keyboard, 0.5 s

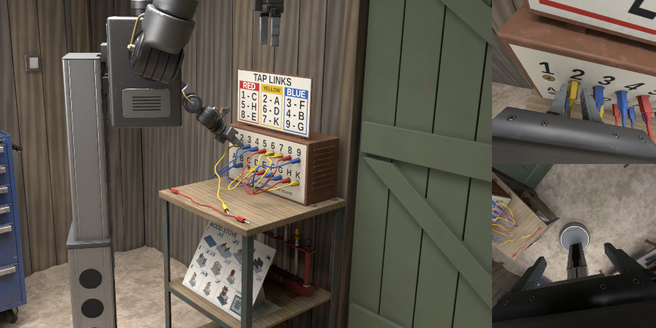R 63 67 1547, 0 100 0, 20 0 -98, 110. L -26 529 2312, 58 64 50, 64 1 -77, 26. Base. Camera 1510, 0 26 97, 100 -2 0

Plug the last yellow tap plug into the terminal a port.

L> a26 r26 s22 B 0 0 0.1
